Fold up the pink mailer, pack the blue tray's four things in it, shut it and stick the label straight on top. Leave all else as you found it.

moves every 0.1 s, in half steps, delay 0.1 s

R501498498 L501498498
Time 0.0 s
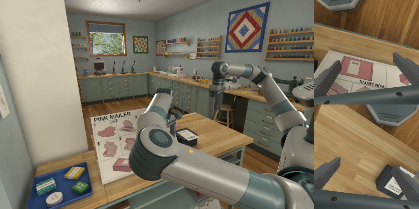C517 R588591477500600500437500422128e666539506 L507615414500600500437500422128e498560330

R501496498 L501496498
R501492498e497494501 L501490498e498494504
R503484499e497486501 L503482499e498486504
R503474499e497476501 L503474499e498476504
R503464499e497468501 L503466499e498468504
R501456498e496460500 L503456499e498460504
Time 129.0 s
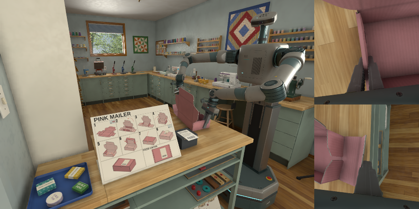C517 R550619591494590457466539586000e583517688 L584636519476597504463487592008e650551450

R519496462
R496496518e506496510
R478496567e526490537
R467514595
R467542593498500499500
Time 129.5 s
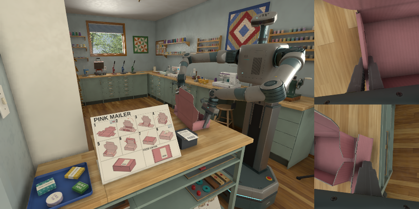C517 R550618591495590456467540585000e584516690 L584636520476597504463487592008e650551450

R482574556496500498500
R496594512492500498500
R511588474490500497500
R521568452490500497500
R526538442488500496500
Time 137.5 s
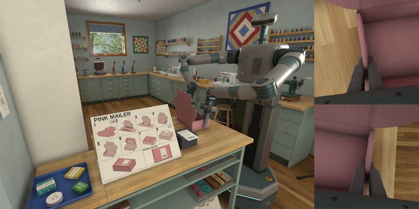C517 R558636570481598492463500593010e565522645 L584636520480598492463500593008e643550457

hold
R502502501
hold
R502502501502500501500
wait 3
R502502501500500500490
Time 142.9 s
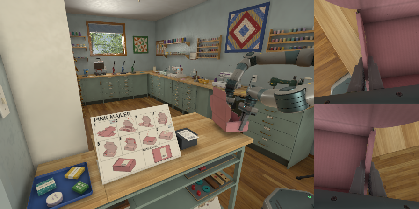C517 R628627545480598498492500600009e699516591 L638628490480598498492501600008e641551407

B497509494
B499504497
B502504496
B504509492
B506516487
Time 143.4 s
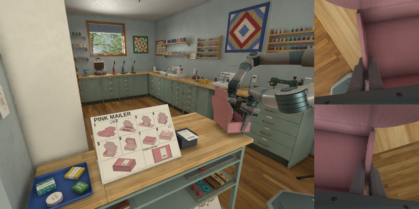C517 R630627545480598498495500600009e701516589 L639628489479598498495501600008e639551406

L501496494504500500500 B509523482
B511528478
B513533474
B515538470
B517543465
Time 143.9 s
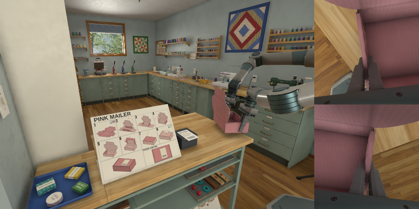C517 R630627543480598500503500600009e704516580 L634628486479598500503501600008e626551404

B519546461
B522550458
B523554456
B524558453
B526561450
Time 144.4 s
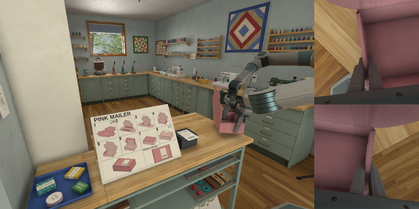C517 R629627541480598503518500598009e708516565 L624628484480598503518501598008e602551404

B527563448
B527564447
B528565446
B529566446
B529567445
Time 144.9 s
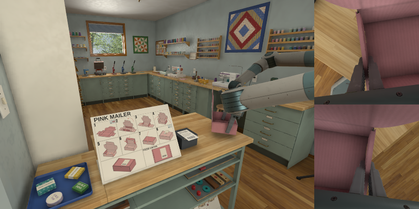C517 R627627538481598507538500593009e710516546 L611628483481598507538501593008e573551410

B528566445
B528566446
B528564447
B527563448
B526560450
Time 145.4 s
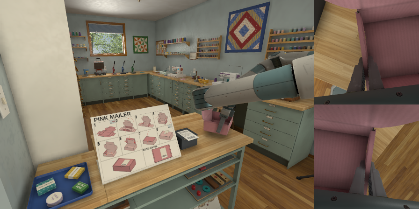C517 R624627535483598511556500583009e707516526 L597628485483598511556501583008e545551421

B524558453
L501496498 B523554456
B521551458
B520547461
B517543465
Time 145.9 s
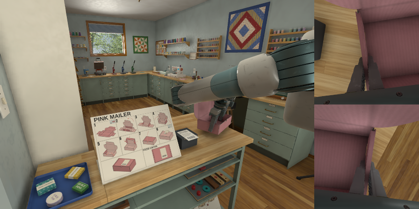C517 R621627534485598514570500572009e702516511 L586628489485598514569501572008e525551434

B515538469
B513533473
B511528477
L503496499504500497500 B509522482
B507516487
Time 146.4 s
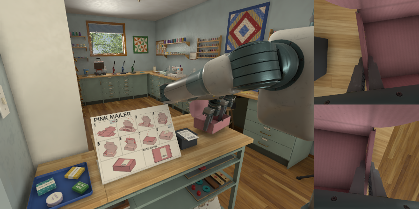C517 R619627533487598515577500564009e698516502 L580628493486598515577501564008e514551443

B504510492
B502505496
hold
hold
hold
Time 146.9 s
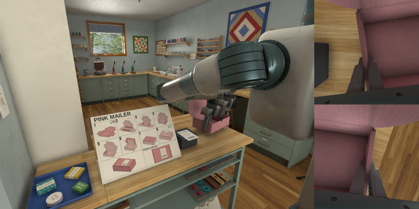C517 R619627533487598516578500562009e697516501 L579628493486598516578501563008e512551445

hold
hold
R489508486500500500500 L492508485503500499500
R481518475500498500500 L485518472503498499500
R473530464 L477530460
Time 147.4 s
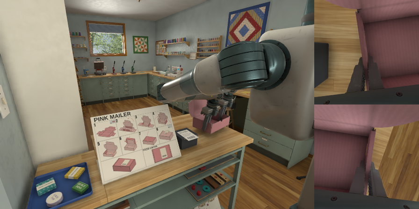C517 R619628532487598516578500563009e696517501 L578628493486598516578501563008e511552444

R468536460500496500500 L473536455503496499500
R474536467 L477536464
R482532478 L485530477
R493522488 L493520488
hold
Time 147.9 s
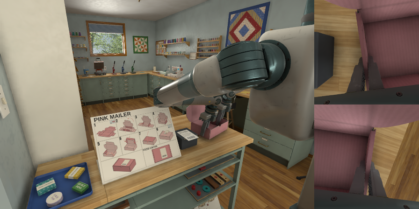C517 R614635526486598516577500564009e693522502 L574635486486598516577500564008e507556440

hold
hold
hold
R499500497498500499510 L499498497498500499510
hold
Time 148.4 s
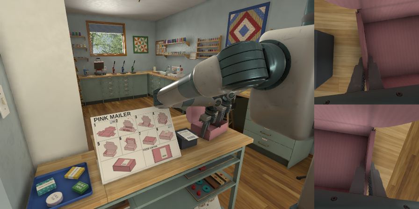C517 R614636526486598516577500564009e692522502 L574636486486598516577500564009e507556440

hold
hold
R499478497 L492478507
R500444496e506466501 L480444522
R500412496e516444499 L475412528
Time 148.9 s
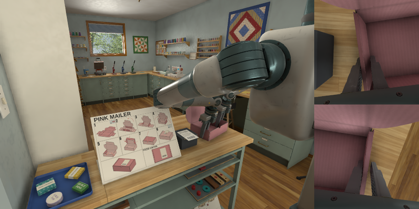C517 R614635526487598515577501564019e693520502 L574635487486598516577500564019e507555440

R498394495e516436499 L481396520
R496406494e513446497 L495408511e490460511
R490436488 L507436508e503462517
R485468486 L513468509
R481492484 L518490513
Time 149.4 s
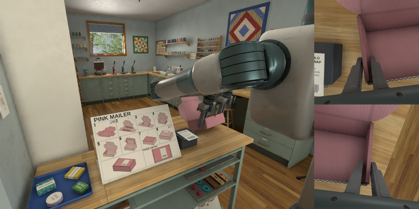C517 R613618525487598516577500564020e696511502 L572619490486598515577501564019e505546443

R478508480500500500500 L517506515
R480522481 L518516513
R480530481 L518520509
R482532482 L519520507
R484528483499500502506 L521516508
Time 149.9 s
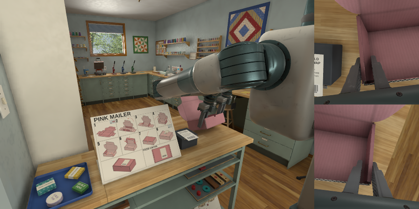C517 R613620525487598516577500564022e695513502 L572622491483598513576504565022e507547444

hold
R483514485
L518494509
R483492485 L518478509
R483468485e487480503 L519454507e503494504
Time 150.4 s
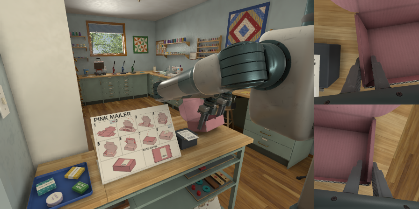C517 R613623525487598516577500564022e694514502 L572625491483598514576504565022e508548444

R482456487 L519444507e496476507
L519454507
R483482485
hold
hold
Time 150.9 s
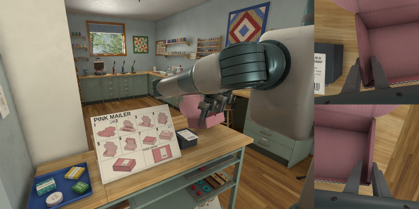C517 R613617525487598516577500564022e695510502 L572618491483598513576504565022e507545445

hold
R492506485505500503500 L513504500509502500500
R502512483511500505500 L510518494513502506500
R508522479518502509500 L512532488517502511500
R511530477522502513500 L516538486522502513500
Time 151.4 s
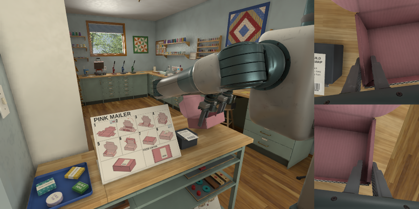C517 R614618524486597519577499564020e698511501 L572620491481597516576504564021e508546445

R511534472524502514500 L519544485527502513500
R511536472526502515500 L519544485527502513500
R509536473524502514500 L519544485525502512500
R507534477521502512500 L515540487522502511500
R503530481515502510500 L511536492516502508500
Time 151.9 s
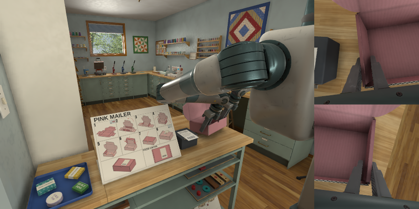C517 R617625521478591535578496562020e707522497 L575629488473591532577501564020e513553444

R499526484e503532495 L509530495
R496518489
L505508498
hold
L505502498
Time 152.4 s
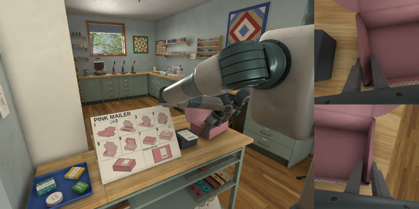C517 R618629520475588540579495561020e708526496 L575633487470588537577500564020e515556444

hold
hold
R488504501491498496500 L501500503496500496510
R484508510482498491500 L497500505491500491500
R483512525474498485500 L488498510484500488500
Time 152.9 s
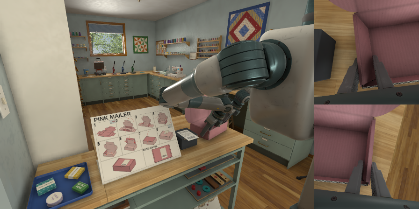C517 R618630520476590536578496562019e706525498 L575634488471589535577500564030e514556443

R479512530469498482500 L484498510479500483500
R480510531469500482500 L480496513476500481500
R482508527473500487500 L480496513476500481500
R487502518482500491500 L483496512479502483500
L487496509482500487500
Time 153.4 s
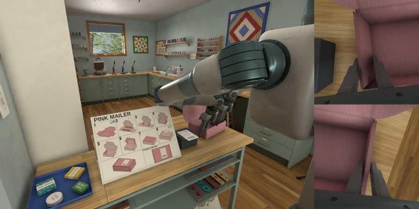C517 R614633526486597518578500563018e693518502 L572634491483596521577500564030e508553442

L491496505
hold
hold
hold
hold
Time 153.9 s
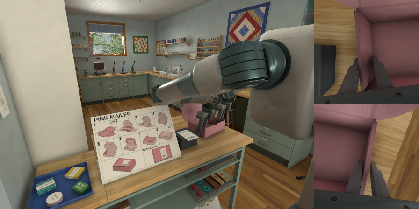C517 R614633526487598516577500563018e692518503 L571633491486598516577500564030e506553441

R500498491500504500482 L492498498500506500490
R502498487500508500500 L487498498500510500490
R502498487500508500500 L484496497500508500480
Le489490499
L495494497500502500500
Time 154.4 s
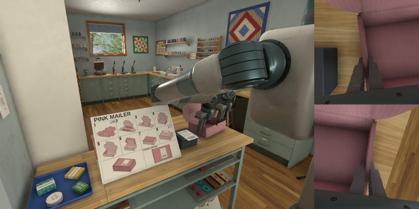C517 R614633525487598517580500560009e692519502 L569633491487598517580500560009e504552440

L496494498
L499492497
L501494498
L501496498
L500500500
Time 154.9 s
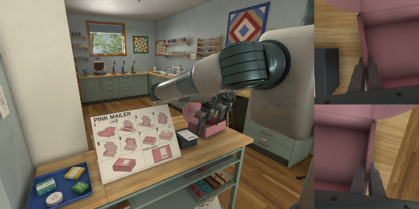C517 R614633525487598516580501560009e692519502 L569633491486598516580501560008e504551441

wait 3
L499498497
hold
hold
L499498497501498498507
L499500497
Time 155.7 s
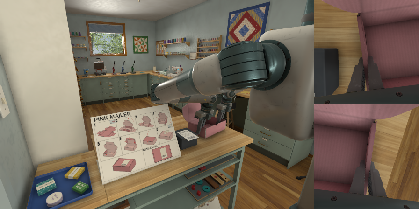C517 R614633525487598517580500560009e692519502 L569633491487598516580501560008e504551441

L499504497
L498510499
L498514499500500500500
L499518497
L499522497
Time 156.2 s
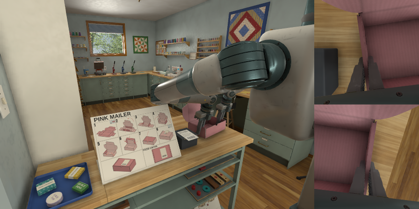C517 R614633525487598518580500560009e692519502 L569634491487598517580500560009e504552440

L498524499497500501507
L496522498
hold
L496508498
L497500496
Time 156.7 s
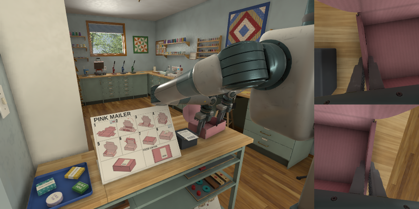C517 R614633525487597519580499560009e692519502 L569636491488598517580499560009e504553440

hold
hold
hold
hold
L499500497501500503517
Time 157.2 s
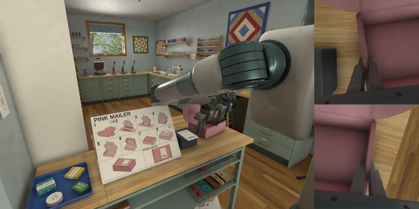C517 R614633525487598518580500560009e692519502 L569635491488598516580500560009e504552440

hold
hold
hold
hold
hold
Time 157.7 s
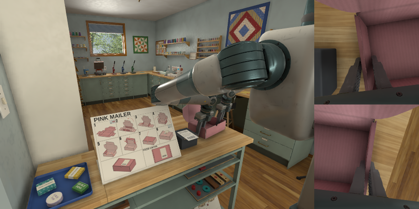C517 R614633525488598517580500560009e692519503 L569636491487598517580500560026e505553440

L485494513500500500508
L475488528
L474484530
L485484517
hold
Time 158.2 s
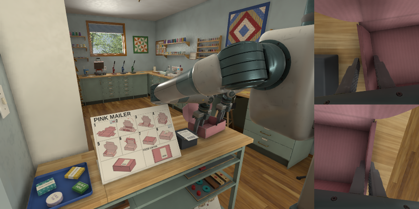C517 R614633525487598516580500560009e692519503 L566634495487598516580500560034e504551440

hold
hold
hold
hold
L496496498500500500466
hold
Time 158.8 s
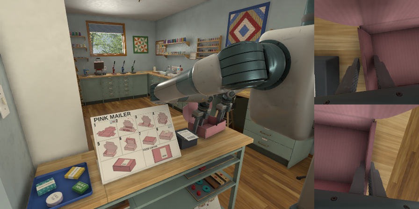C517 R614633525487598516580500560009e692519502 L566633496487598516580500560026e504550440

L497494496
L497492496
L497490496
L499488497
L499488497
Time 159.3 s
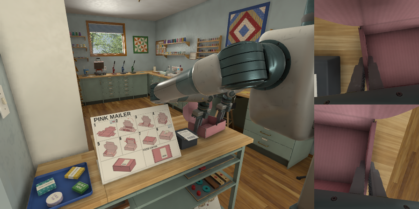C517 R614632525487598516580501560009e692519502 L565632495486598516580501560008e504550441

hold
L501492498
hold
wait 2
L499496497502500496504
L499498497
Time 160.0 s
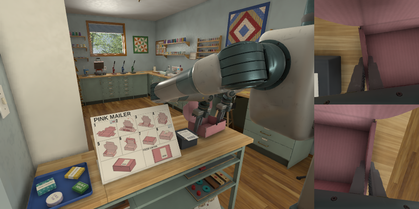C517 R614632525487598516580501560009e692519502 L565632496486598515580502560008e504549441

L499504497
L499510497
L499516497
L499518497
L497520496
L497522496
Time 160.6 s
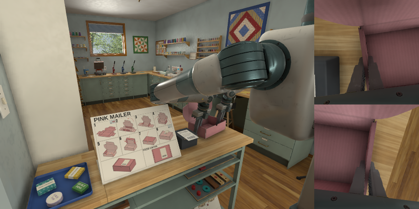C517 R614633525488598517580500560009e692519503 L566634496488598517580500560009e503551440

L498526495
L498530495
L497530496
hold
L496524496496500503504
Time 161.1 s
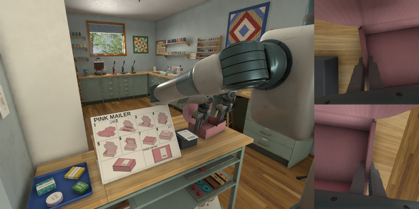C517 R614633525487597520580499560009e692519502 L566635496488598518580498560009e503552439

L496522496496500503500
hold
hold
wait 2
L496510496
L496502496
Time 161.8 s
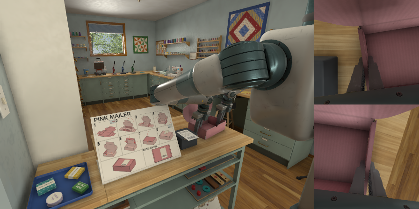C517 R614633525487597519580498560009e692519502 L566636496488598518580498560009e503552439

hold
L497502496
hold
hold
L497502496500500504516
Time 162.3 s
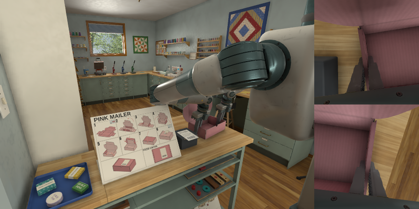C517 R614633525488598518580499560009e692519503 L566635496489598517580499560009e503552439

hold
hold
L497500496499500502500
hold
hold
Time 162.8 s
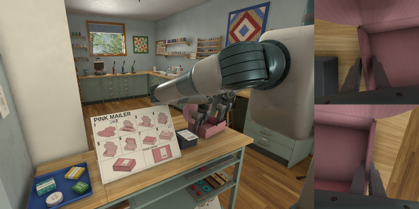C517 R614633525488598517580500560009e692519503 L566636496487598517580500560025e504552440

hold
L499492497500500500475
L501486498
L501482498
L501482498
L501484498
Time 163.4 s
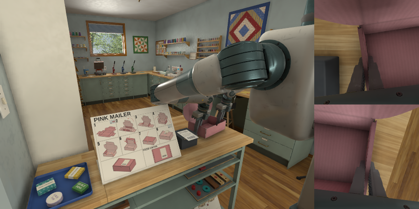C517 R614632525487598516580501560009e692518502 L565634495486598516580502560008e504551441

L499484497
L499486497e493490501
L501488498
L501492498
L501496498
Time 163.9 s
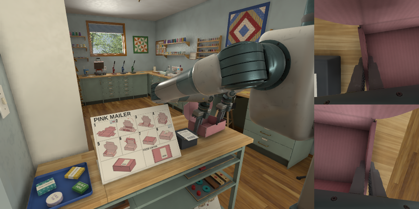C517 R614632525486598516580502560009e693518502 L565633495485598515580503560008e505550442

hold
hold
hold
hold
R501502498502500496513
hold
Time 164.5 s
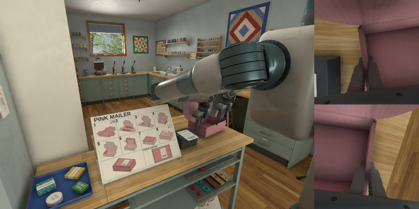C517 R614632525486598516580502560009e693518502 L565633495485598515580503560008e505550441

hold
hold
R500486496
R503464495
R504436493
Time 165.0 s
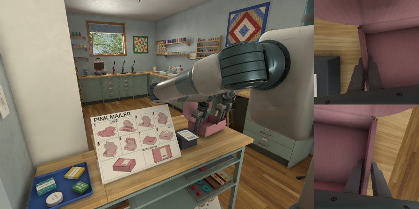C517 R614632525487598516580500560022e693518502 L565633495487598516580501560008e503550441

R504410491
R501406485504490506500
R494418475510474516500
R489440463517456529500e584484470
R485460454523444536500
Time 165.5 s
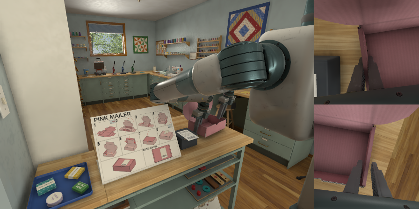C517 R614616522481597518575502566022e703510499 L565633495487598516580501560008e503550441

R482470451524438541500
R479476447524436541500 L501498498
R475480443525436544500
R467482437528440547500e570536458
R459486433525450548500
